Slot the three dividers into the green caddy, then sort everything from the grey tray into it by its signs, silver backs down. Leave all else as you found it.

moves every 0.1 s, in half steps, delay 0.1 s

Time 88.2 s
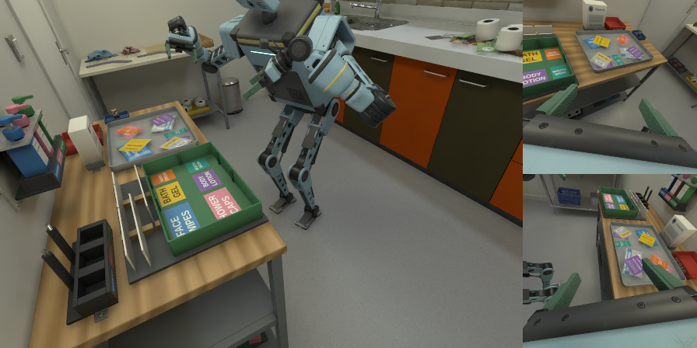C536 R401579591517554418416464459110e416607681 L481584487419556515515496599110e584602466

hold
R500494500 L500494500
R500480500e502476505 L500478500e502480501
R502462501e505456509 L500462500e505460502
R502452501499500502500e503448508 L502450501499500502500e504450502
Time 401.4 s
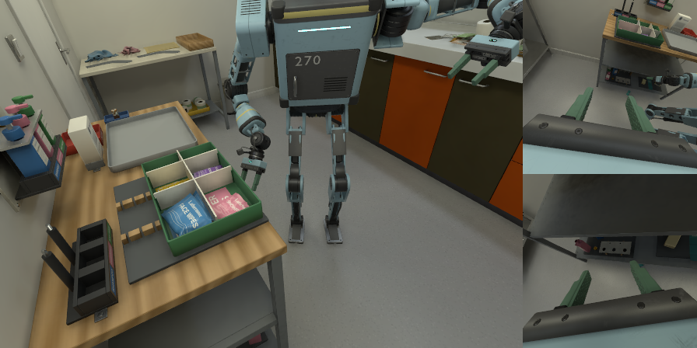C536 R464696490465573441426516565071e458614583 L634576447426557464456499590059e696535540

R469512545517502512500e496488514
R479508532512502507500e499492508
R489504519507500505500
hold
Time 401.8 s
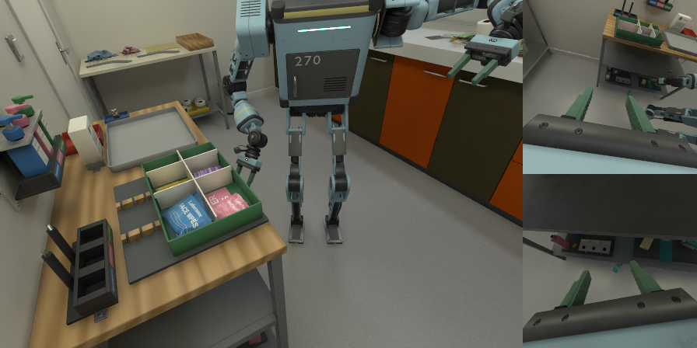C536 R457699501457576452426502567071e457612586 L634576447426557464456499590059e696535540

hold
hold
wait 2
R499506502 L500506500
R500514504503500499500e496510498 L500514500e497504497
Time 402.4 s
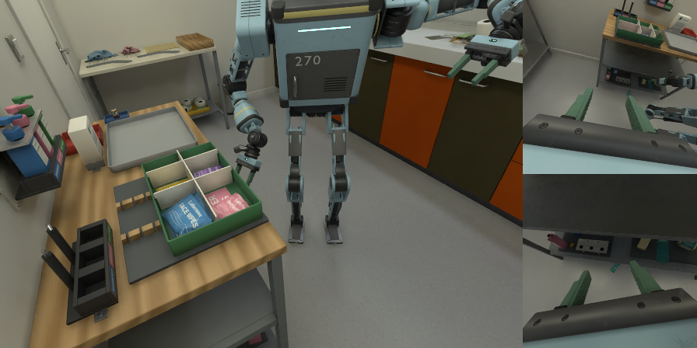C536 R457699502457576452426500567071e457611586 L634576447426557464456499590059e696535540

R500522504e493520497 L500524500502500501500e495510496
R499530502e493528497 L500532500e495518498
R500536500e495534496 L500536500500500500500e495522498
R502542501e498538495 L500542500e495526498
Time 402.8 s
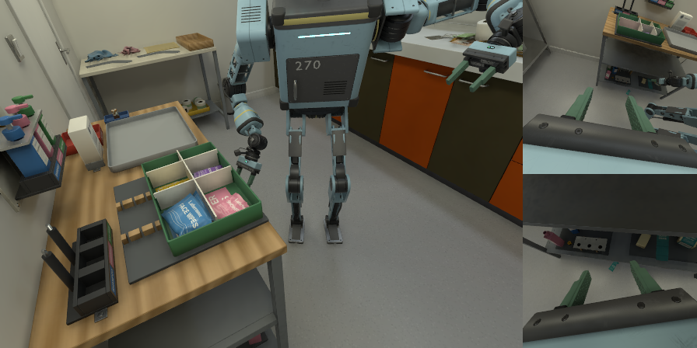C536 R457704503457577453426499567071e456615586 L634582447426557465456498590059e695537539

R500548500e501542494 L500548500e495528498
R500548500e501542494 L500548500e496530498
R501542498e500538496 L500540500e496532498
R500536500e499536497 L500536500e496530498
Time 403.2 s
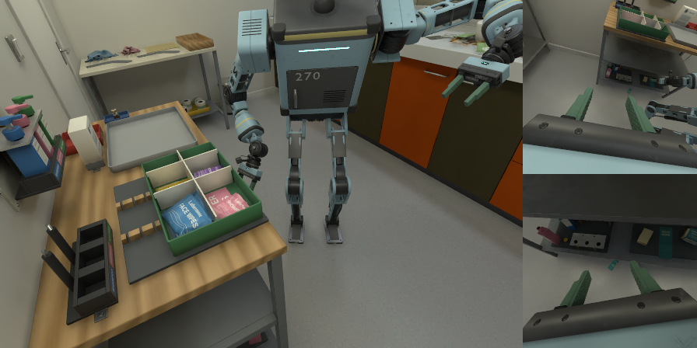C536 R457714503457577453426499567071e456624585 L634592447426558465456498590059e694543538

R500538500e499536497 L500538500e496530498
R499540497e500538496 L500540500e496530498
R499538497e499536497 L500536500e496530498
R500540500e499536497 L500540500e496532498
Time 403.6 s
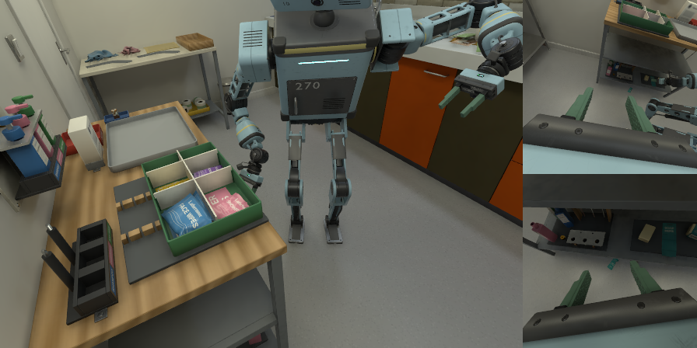C536 R457723503457577453426500567071e456632584 L634601447426558465456498590059e693550538

R500538500e499536497 L500538500e498532499
R500540500e500536496 L500540500e496532498
R500538500e500536496 L500538500e496532498
R500540500e502536496 L500540500e497532497
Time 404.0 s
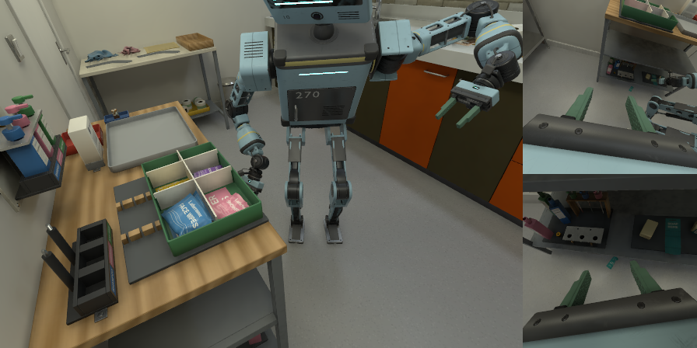C536 R457732503457577453426499567071e456640583 L634610447426558465456499590059e692557538

R500540500e502536496 L500540500e497532497
R500538500e500536496 L500538500e496532498
R501540498e500536496 L500540500e496532498
R501540498e502538495 L500542500e497532497
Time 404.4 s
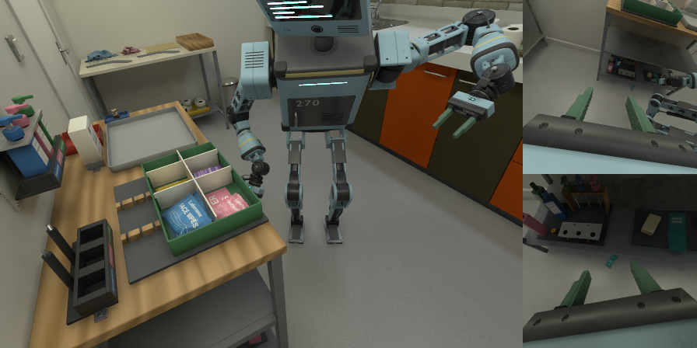C536 R457741503457577453426499567071e456648583 L634618446426558465456499590059e692564537

R500538500e502536496 L500538500e496532498
R500538500e499536497 L500536500e496532500
R501540498e500538496 L500540500e496534498
R500542500e500538496 L500542500e496536498
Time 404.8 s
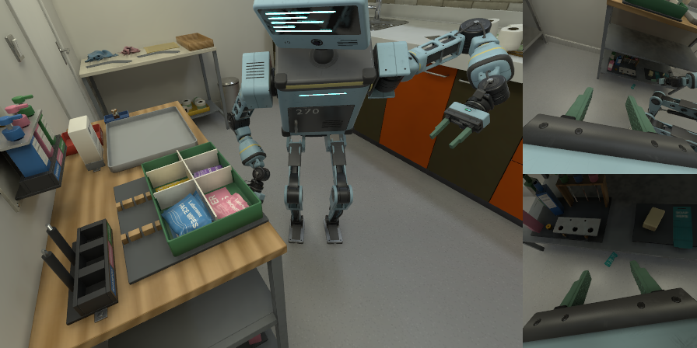C536 R457750503457577453426499567071e456656582 L634627446426558465456499590059e691571537

R500538500e500536496 L500540500e494534499
R499538497e500536496 L500538500e494534499
R499540497e500538496 L500538500e494534499
R500538500e499536497 L500536500e493534501
